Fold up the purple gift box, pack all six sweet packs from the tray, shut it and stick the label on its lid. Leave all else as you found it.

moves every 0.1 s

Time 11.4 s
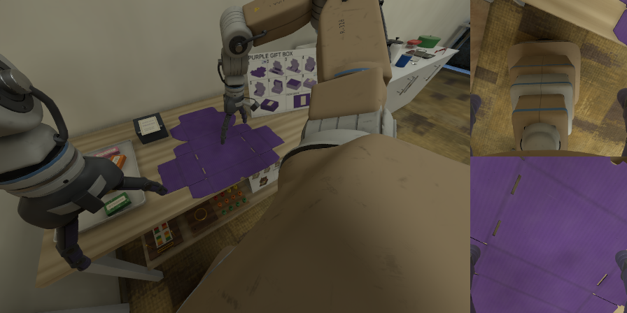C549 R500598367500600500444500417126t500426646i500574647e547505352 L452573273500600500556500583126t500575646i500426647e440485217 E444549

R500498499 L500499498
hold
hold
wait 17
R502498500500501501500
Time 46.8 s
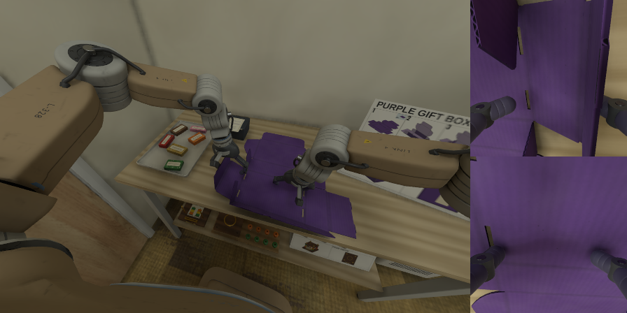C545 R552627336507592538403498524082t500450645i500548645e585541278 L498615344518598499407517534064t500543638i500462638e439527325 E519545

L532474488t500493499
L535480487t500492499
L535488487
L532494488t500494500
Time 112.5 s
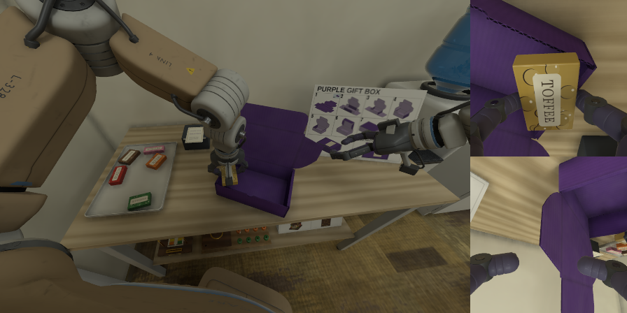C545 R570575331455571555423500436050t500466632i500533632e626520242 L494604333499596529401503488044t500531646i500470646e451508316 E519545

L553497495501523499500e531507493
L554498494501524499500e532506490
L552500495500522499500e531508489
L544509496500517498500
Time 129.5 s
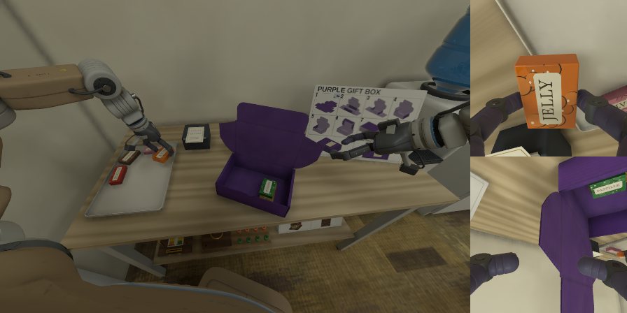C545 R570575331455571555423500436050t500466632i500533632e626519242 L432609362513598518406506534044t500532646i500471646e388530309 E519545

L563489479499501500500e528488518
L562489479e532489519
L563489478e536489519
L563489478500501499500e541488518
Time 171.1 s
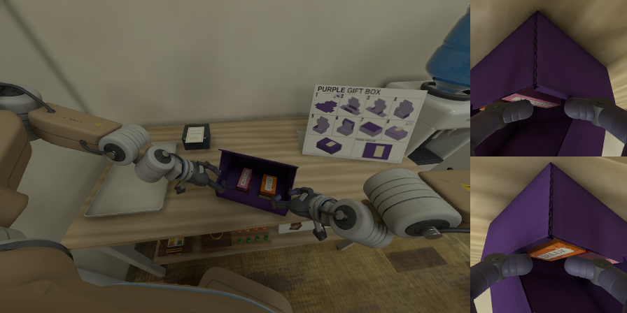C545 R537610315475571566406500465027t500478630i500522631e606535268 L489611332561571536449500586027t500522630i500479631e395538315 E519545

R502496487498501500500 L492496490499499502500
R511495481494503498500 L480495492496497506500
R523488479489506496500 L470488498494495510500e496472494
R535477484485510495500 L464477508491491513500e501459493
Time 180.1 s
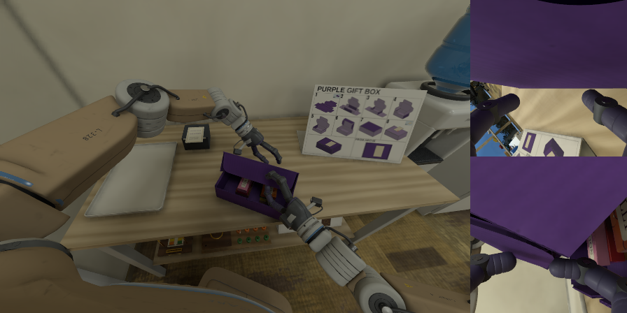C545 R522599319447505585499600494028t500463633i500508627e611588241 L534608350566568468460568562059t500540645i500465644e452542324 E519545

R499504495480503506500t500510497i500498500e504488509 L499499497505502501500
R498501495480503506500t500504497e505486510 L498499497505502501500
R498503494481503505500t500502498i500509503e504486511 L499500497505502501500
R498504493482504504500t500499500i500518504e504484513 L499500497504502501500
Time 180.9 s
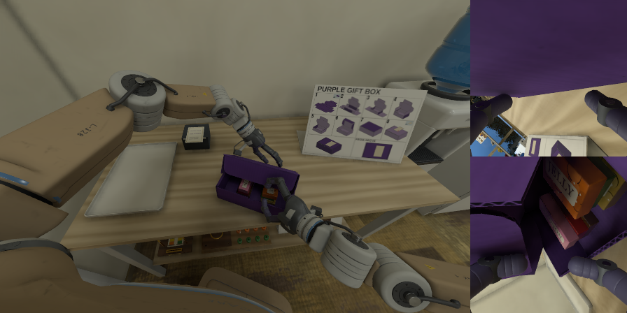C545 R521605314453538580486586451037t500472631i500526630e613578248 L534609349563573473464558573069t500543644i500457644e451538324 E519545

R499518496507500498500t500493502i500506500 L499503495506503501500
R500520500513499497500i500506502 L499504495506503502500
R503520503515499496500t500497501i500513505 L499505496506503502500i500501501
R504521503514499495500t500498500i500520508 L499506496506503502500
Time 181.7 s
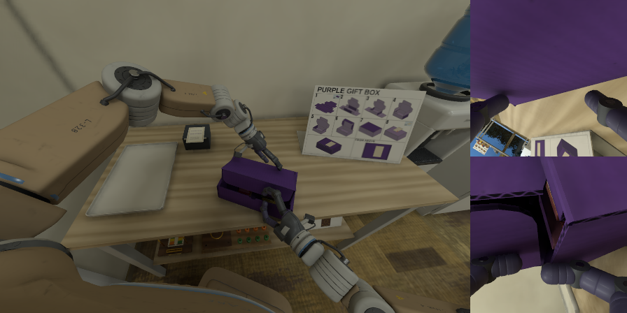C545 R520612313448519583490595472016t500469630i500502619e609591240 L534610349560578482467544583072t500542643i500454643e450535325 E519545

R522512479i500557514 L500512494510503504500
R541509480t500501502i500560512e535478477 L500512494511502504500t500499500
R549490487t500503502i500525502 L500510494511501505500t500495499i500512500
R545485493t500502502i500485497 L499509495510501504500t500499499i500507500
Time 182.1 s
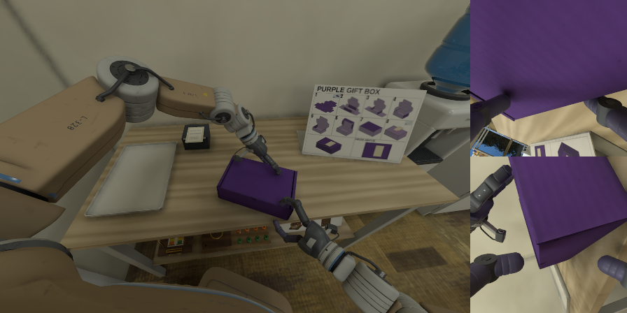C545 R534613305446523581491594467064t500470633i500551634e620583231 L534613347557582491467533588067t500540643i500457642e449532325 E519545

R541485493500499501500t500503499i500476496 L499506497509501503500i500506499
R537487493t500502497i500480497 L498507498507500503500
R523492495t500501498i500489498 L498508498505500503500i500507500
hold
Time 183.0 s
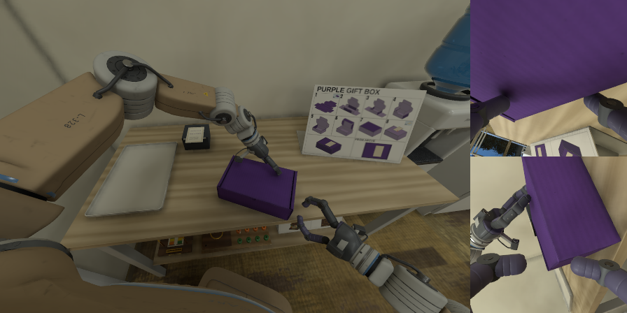C545 R547609303445522580491594467037t500473630i500527631e630572222 L534613347556583496467527590068t500541642i500456641e449531324 E519545

R499492511482510507500 L500486504i500511503
R499488515475514509500 L500468503i500511501
R498487515472515509500e500463539 L499451497i500502500
R498488514473515508500 L485458496506501501500t500494495i500506487
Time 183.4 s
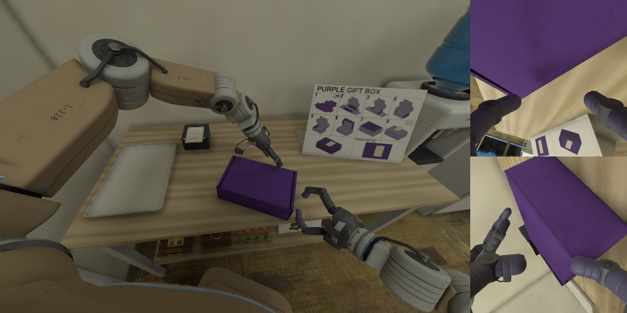C545 R546606308455541579473578443037t500473630i500527631e630564231 L534602347554584497466525591058t500541642i500466643e448523322 E519545

R500488515474514508500 L466481504514503502500t500488488e473473496
R501489516474514508500 L451499512520504503500i500505489e464483498
R502489517472515508500 L443505515523505503500t500494493i500499496e455495500
R502489518470517508500 L440506515525506504500t500498498i500502499e448508501
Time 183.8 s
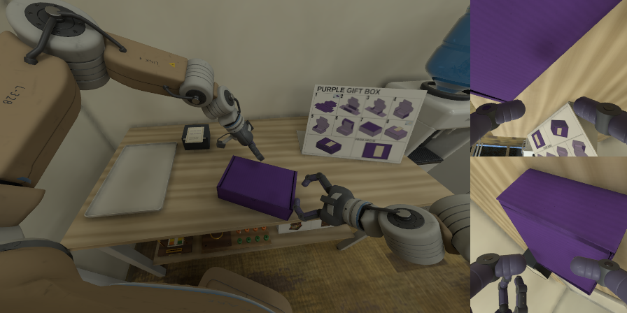C545 R547603315463563568451549428037t500473630i500527631e625542249 L516598352552584516471500596041t500529631i500472630e432515321 E519545

R502489518469517508500 L440507515525506504500t500498499e443517499
R501489518469516509500 L440507516525505504500t500503505i500506499e442523495
R502489517469516509500 L440507516526505504500t500504503i500501500e439528489
R502489517471516509500 L441507516526505504500t500498499e438534482
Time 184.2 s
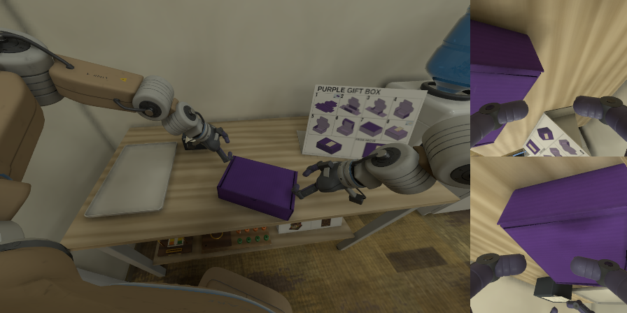C545 R549599322467583545430510429037t500473630i500527631e615527259 L492601359550576541480464591039t500531634i500475630e408523319 E519545

R502489517471517510500 L440508516526505504500e438537474
R500490515475514509500 L442507516525505503500t500496497e441539466
R500493508485508505500e481497513 L441508516525506503500t500499499e446539458
L439508517526505503500
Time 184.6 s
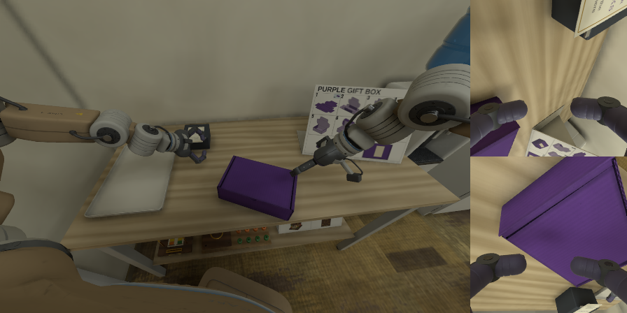C545 R549596328463590522419480446037t500473630i500527631e605524266 L467604367551560562489433574036t500527630i500474630e383539305 E519545

L440507516527505503500
L448505514524505503500
L468502509515503502500
hold
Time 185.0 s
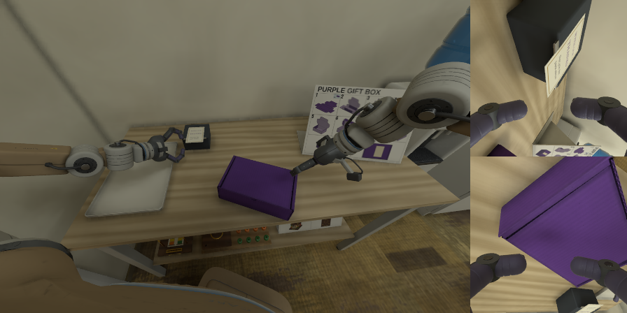C545 R549596328463590522418480446037t500473630i500527631e605524266 L447607373553542574496414551037t500527630i500474630e373546292 E519545

hold
L502498499
hold
hold
R501499498 L502498499
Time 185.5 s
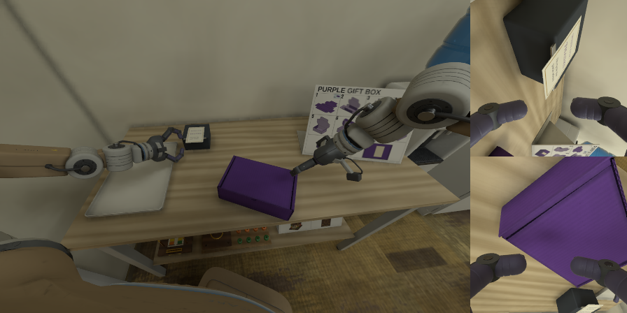C545 R549596328463590522418480446037t500473630i500527631e605524266 L446607373553541575496414550037t500527630i500474630e372546292 E519545

R502499498 L503498499
hold
hold
hold
Lt500507504i500488509
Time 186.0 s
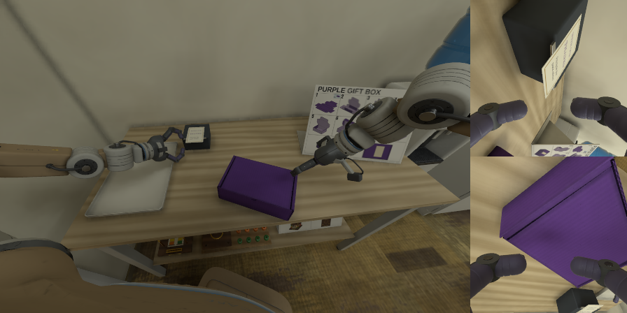C545 R550596328463590522418480446037t500473630i500527631e605524266 L447607374553541575496414550037t500527630i500474631e373546292 E519545

Lt500514512i500476516
Lt500529515i500471514
Lt500534512i500463508
Lt500528506
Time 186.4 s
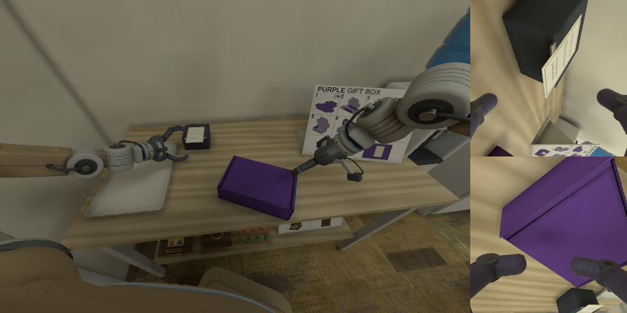C545 R550596328463590522418480446037t500473630i500527631e605524266 L447607374553541575496414550109t500561647i500435648e373546292 E519545

Lt500517501
Lt500510499i500496499
hold
hold
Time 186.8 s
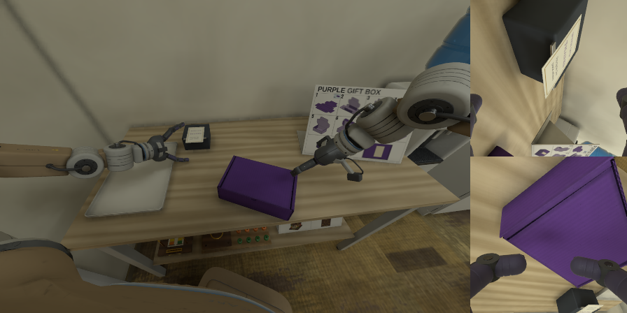C545 R550596328463590522418480446037t500473630i500527631e605524266 L447607374553541575496414550126t500575646i500427647e373546292 E519545

Rt500505500i500495500 L505504504t500488500i500511500
L509509510i500512500
Ri500495500 L510512513t500489499i500511499
Rt500502500i500495500 L510511513t500493499i500510499
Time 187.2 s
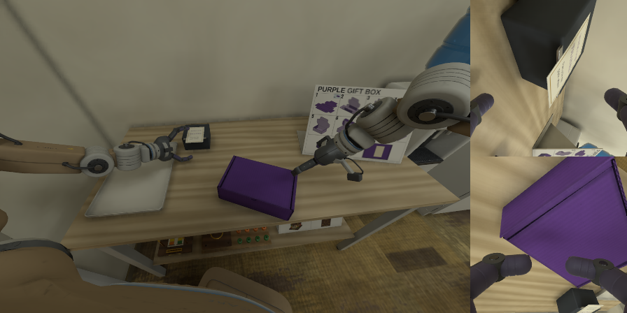C545 R550596328463590522418480446028t500478630i500522630e605524266 L450611378553541574496414550106t500562646i500439647e376547298 E519545

Rt500502500i500495500 L509507511501499500500t500494500i500511500
Rt500502500i500495500 L508504510t500494500i500512500
Rt500503500i500495500 L507502510t500494500i500513499
Rt500504500i500495500 L508501509t500493500i500512495
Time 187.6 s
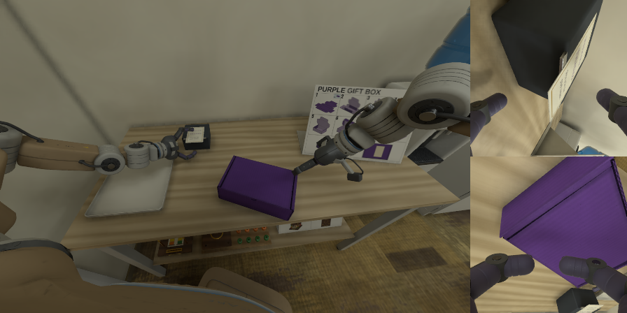C545 R550596328463590522418480446019t500480630i500516631e605524266 L453613383553540575495413549083t500554646i500454646e381549303 E519545

Rt500504500i500495500 L507500507t500493500i500513489
Rt500504500i500495500 L504499505t500492500i500506493
Rt500504500i500495500 L504499504t500492497i500504493
Rt500504500i500495500 L504499503t500492493i500502496
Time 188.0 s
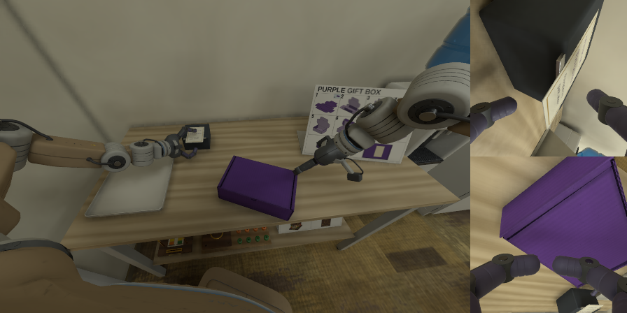C545 R550596328463590522418480446010t500485630i500511631e605524266 L455614385553540575495413549065t500545646i500463637e384550305 E519545

Rt500504500i500495500 L503498502t500492490
Rt500504500i500495500 L501497500t500494492i500505495
Rt500504500i500496500 Lt500490490
Rt500504500 Li500504497
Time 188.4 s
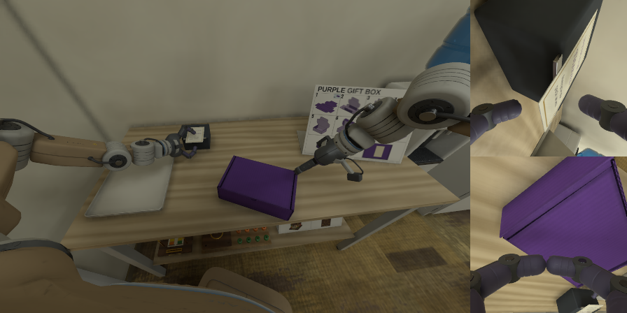C545 R550596327463590522418480446000t500490630i500505631e605524266 L456614386553540575495413549047t500533633i500469631e384550306 E519545

Rt500504500 Lt500496500
Rt500505500 Lt500505504
Rt500501499i500497499 Lt500501499i500501500
Rt500501498i500495497 Lt500498496
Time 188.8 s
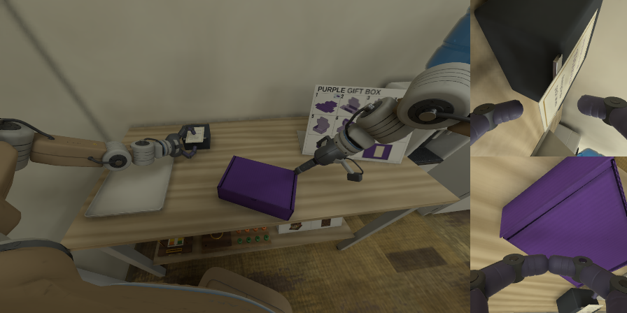C545 R550596327463590522418480446000t500493631i500506632e605524266 L456614386553540575495413549047t500534634i500470631e384550306 E519545

Rt500501498i500495497 Lt500499498i500502499
Lt500497500i500507498
Lt500501500i500502499
Lt500497498i500505499
Lt500497499i500504501
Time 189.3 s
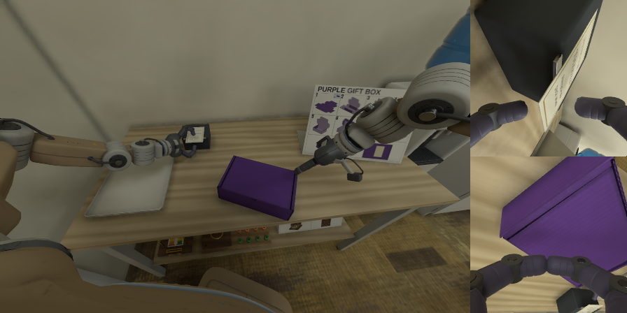C545 R550596327463590522418480446000t500492630i500505631e605524266 L456614386553540575495413549038t500530630i500475629e384550306 E519545

Lt500494499
Lt500495500i500504501
Ri500497498 Lt500495500i500504501
Li500505500
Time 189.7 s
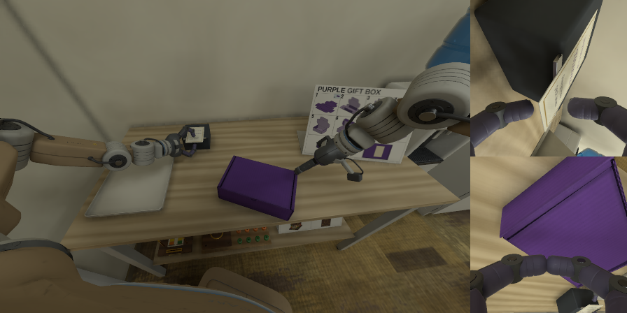C545 R550596327463590522418480446000t500492630i500505631e605524266 L456614386553540575495413549027t500524630i500480631e384550306 E519545

Lt500497500i500505500
Rt500501499 Lt500497500i500505500
Lt500496500i500505500
Lt500496500i500505500
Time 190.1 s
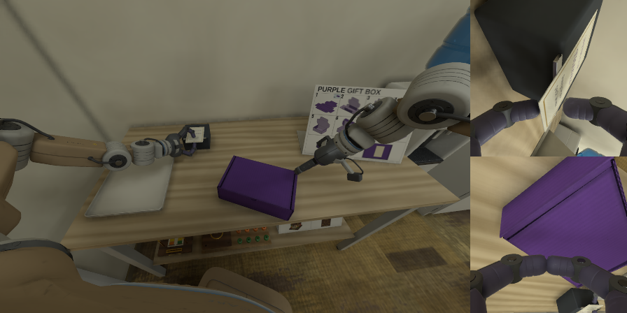C545 R550596327463590522418480446000t500491630i500504630e605524266 L456614386553540575495413549017t500520630i500486631e384550306 E519545

Lt500496500i500505500
Lt500496500i500505500
Lt500496500i500505500
Ri500498498 Lt500496500i500505500
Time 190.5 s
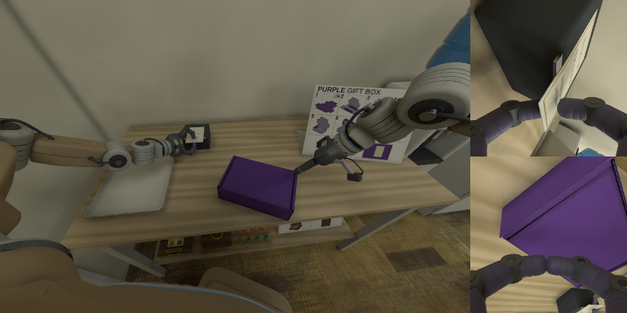C545 R550596327463590522418480446000t500491630i500504630e605524266 L456614386553540575495413549007t500515630i500492631e384550306 E519545

Lt500496500i500505500
Lt500496500
Lt500500499i500501500
Lt500497498i500505497
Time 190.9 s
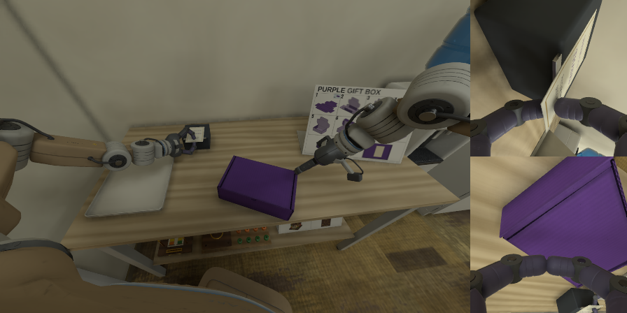C545 R550596328463590522418480446000t500491630i500505630e605524266 L456614386553540575495413549002t500513631i500494631e384550306 E519545

Lt500495496i500509494
Rt500501499 Lt500492495i500511492
Li500510493
Ri500498499 Lt500491496i500510494
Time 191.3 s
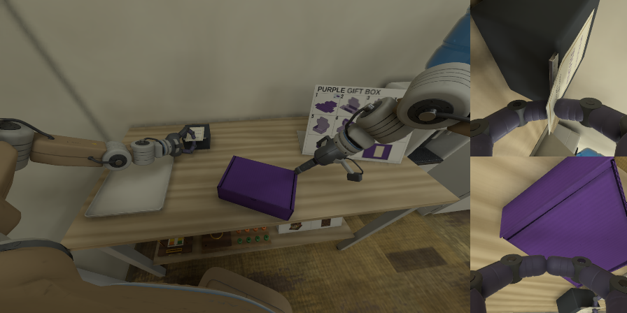C545 R549596328463590522418480446000t500491629i500505630e605524266 L456613387552540575495413549000t500513629i500497629e384550306 E519545

hold
Lt500492496
L501500497
L501498496
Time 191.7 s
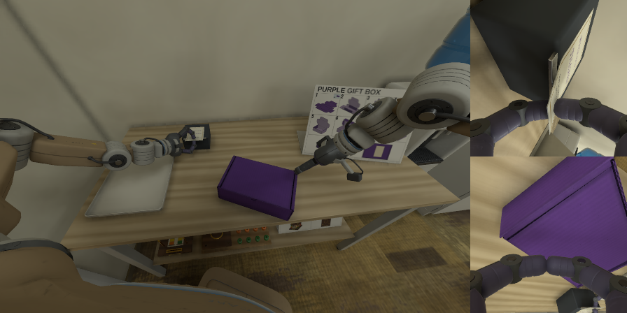C545 R549596328463590522418480446000t500491629i500505630e605524266 L456613386552540575495413549000t500512630i500498629e384550306 E519545

L501493494i500508495
L501486488t500491495
R501498497 L502477483t500490495i500509495
L502470482t500493496i500508496
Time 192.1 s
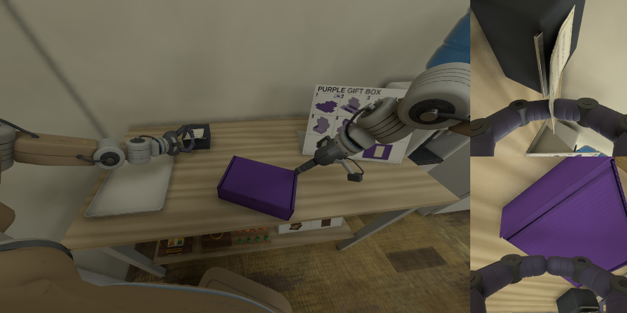C545 R550596327463590522418480446000t500491629i500505630e605524266 L456607382552540575495413549000t500510630i500498630e381548303 E519545

L502466484t500494497i500507496
L502461487t500495497i500506496
L501461491t500494497i500507496
L501473495t500493496i500509495
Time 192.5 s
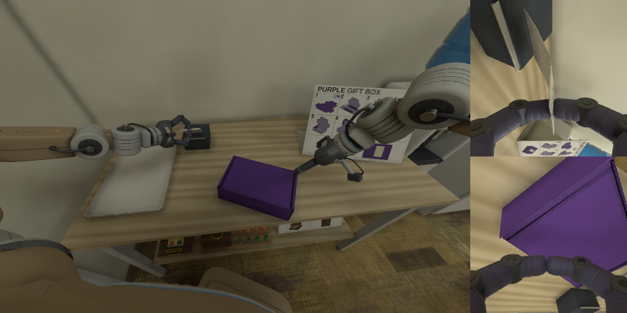C545 R550596327463590522419480446000t500491629i500505630e605524266 L456592378552540575495413549000t500510630i500498630e375543296 E519545

Lt500494497i500508496
L501497499t500495497i500506496
Lt500497498i500504498
R500499499501498500500 L504498496500501500500
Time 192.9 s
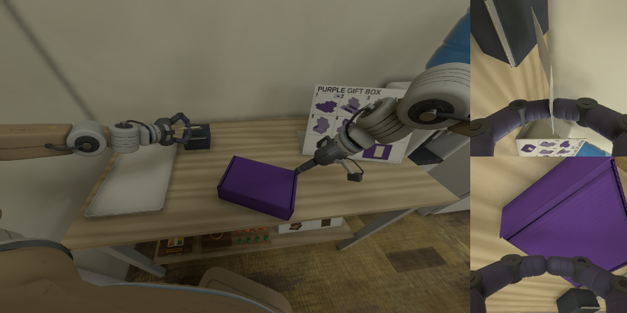C545 R550596327463590522419480446000t500491629i500505630e605524266 L457591377553540575495413550000t500510630i500497630e375543295 E519545

R500499502506489501500 L522497484500504500500
R499500505511479502500 L543497469500508500500
R499501507513473502500 L555497461500510500500
R499501507514471502500 L556498460500510500500e521498525
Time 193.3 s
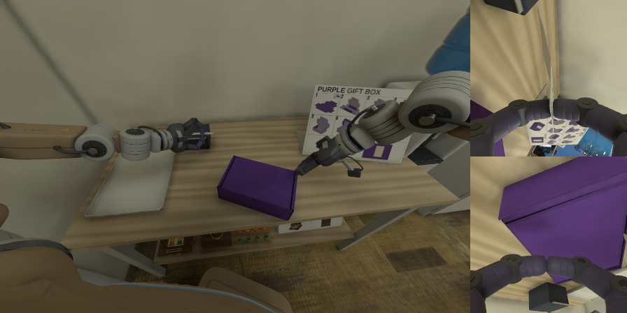C545 R549596330455586522439488421000t500491629i500505630e606526266 L474591365560540569501413550000t500510630i500497630e378543300 E519545

R498501508514471503500 L555497460500510500500
R498500507513474503500 L555497460500510500500
R499500504509484501500 L555498460500510500500
R500499500504493500500 L556497459500511500500e542500530
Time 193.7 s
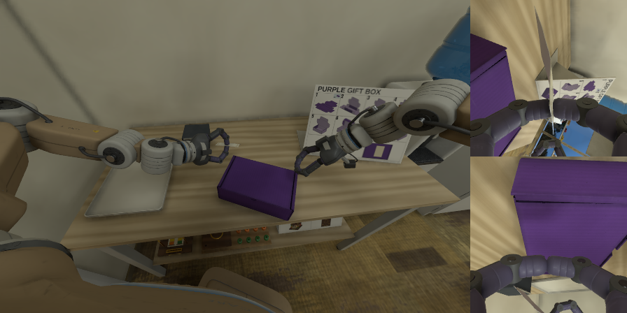C545 R548597333446582519466500406000t500491629i500505630e605527266 L497590349569540560508413549000t500510630i500497630e390543312 E519545

L554497461500510500500
L554497460500510500500
L555497460500510500500
L551499463500510500500e554498517
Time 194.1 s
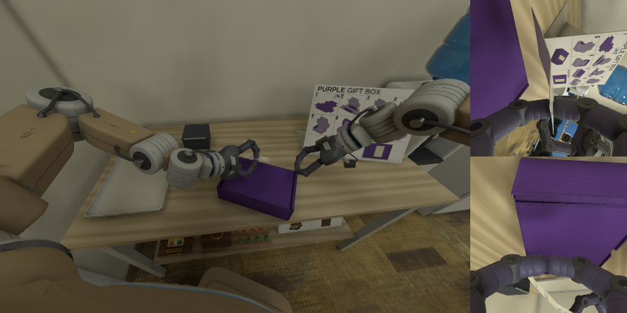C545 R548597333446582519467500406000t500491629i500505630e605527266 L520589332577540549515413548000t500510630i500497630e411544322 E519545

L532508477500506500500e533507509
L511516491i500505497e511520501
L499517498t500495497i500506496
L497513499t500496498i500504498
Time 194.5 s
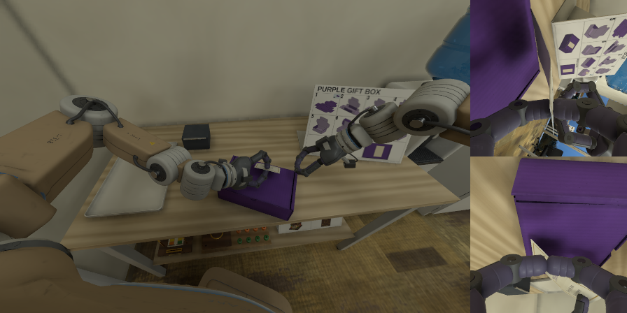C545 R548597333446582519467500406000t500491629i500505630e605527266 L525596328579541546517413547000t500510630i500497630e420549324 E519545

R500499499 L498512495499500500500
R498499500 L497513491496500501500
R487501503 L497513489492501502500
R473504508 L497513490488501504500
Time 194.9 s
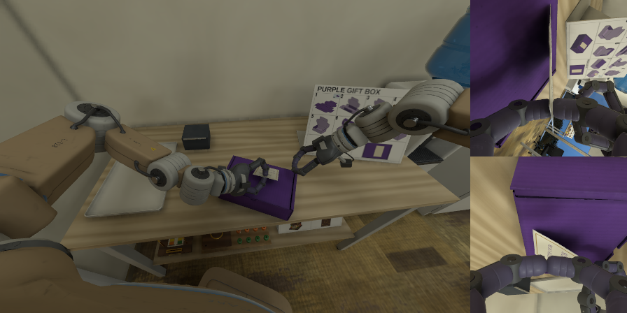C545 R544598334446582519467500406000t500491629i500505630e604528268 L524601325578546542519418554000t500510630i500497630e419553324 E519545

R463508511 L498513492483500506500i500505497
R462512512 L497513494479500508500t500495497i500507496
R466513511 L498510496477500509500i500508496e515464503
R471515508 L498507497478500509500t500494496i500509495e512470502
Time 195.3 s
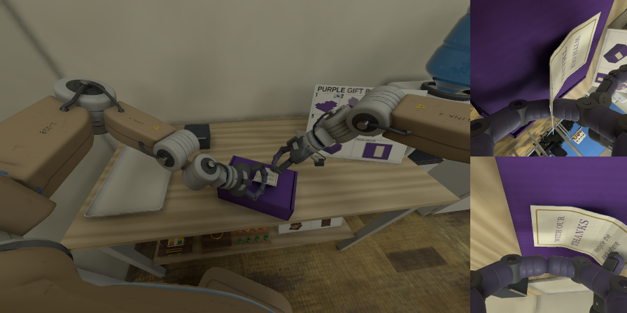C545 R529603339446582518467499406000t500491629i500505630e591532274 L524607323573563526526439575000t500510630i500497630e424541325 E519545

R483518504 L499503498486500507500t500493496i500510494
R493523499 Lt500492495i500511493
R499519498 L501498499499500501500t500493496i500509494
R501515497 Lt500496497i500505496
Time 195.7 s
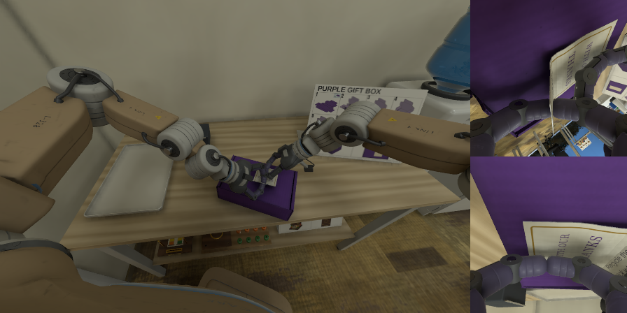C545 R526611340446582519467500406000t500491629i500505630e587537276 L523607322570568521528447580000t500510630i500498630e426536325 E519545

R501511497 L500499498t500497498i500504498
R501510497
Rt500504499i500493497
Rt500506498i500489495 Li500505497
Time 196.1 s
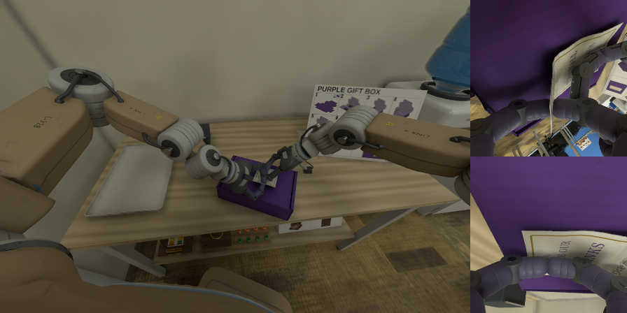C545 R526612341446582520467501406000t500492627i500504628e587539277 L523608323570568521528447580000t500510630i500497631e426536326 E519545

Rt500507498
Ri500489495
Rt500507498i500488495 Lt500497498i500504498
Lt500499499i500501499
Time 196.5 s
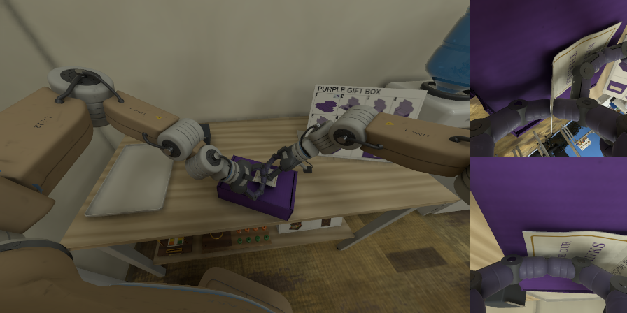C545 R526612341446582520467501406000t500492628i500504629e587538277 L523608323570568521529447580000t500510630i500497631e426536326 E519545

R501509497 Lt500501500i500499500
Lt500503500i500497500
Lt500505500i500495500
Lt500512501i500484500
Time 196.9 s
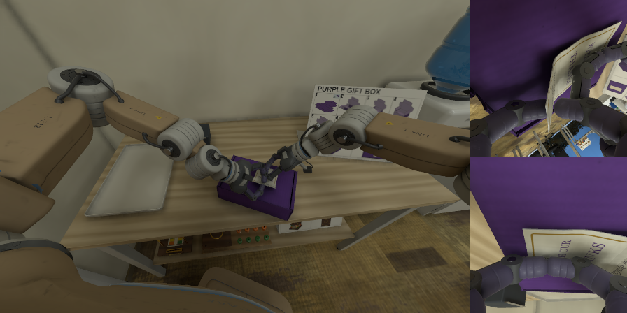C545 R526612341446582520467501406000t500492628i500504629e587538277 L523608323570568521528447580004t500514630i500494630e426536326 E519545

Lt500506500i500482500
Li500483499
Li500488499
Lt500499500
